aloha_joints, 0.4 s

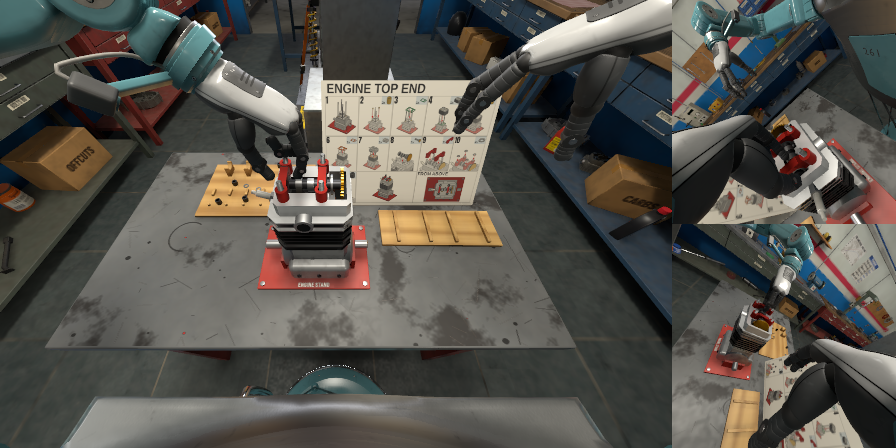R joints 124 67 -79 117 116 -76 -4, 431 -216 329, 0 0 -100, 50 87 0, 96, tips 16 -12 123, 21 105 124, 4 106 126. L joints 121 45 -90 113 120 -61 -23, 433 81 269, 0 -2 -100, -3 100 -2, 14, tips 15 -28 125, 14 -69 126, 6 -44 72. Torso joints 212. Base. Head 0 55. Camera 181 0 494, 57 0 -82, 0 -100 0
[2.106, 0.793, -1.578, 1.972, 2.101, -1.061, -0.393, 0.14, 0.015, -0.028, 0.125, 0.014, -0.069, 0.126, 0.006, -0.044, 0.072, 2.158, 1.172, -1.378, 2.046, 2.016, -1.325, -0.071, 1.00, 0.016, -0.012, 0.123, 0.021, 0.105, 0.124, 0.004, 0.106, 0.126, 0.212, 0.000, 0.000, 0.000, 0.001, 0.959]

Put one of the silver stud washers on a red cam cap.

[2.147, 0.774, -1.529, 1.922, 2.152, -1.130, -0.385, 0.12, 0.015, -0.028, 0.125, 0.015, -0.065, 0.126, 0.006, -0.044, 0.073, 2.158, 1.171, -1.378, 2.046, 2.016, -1.325, -0.071, 1.00, 0.016, -0.013, 0.123, 0.021, 0.106, 0.124, 0.004, 0.107, 0.126, 0.212, 0.000, 0.000, 0.000, -0.001, 0.960]
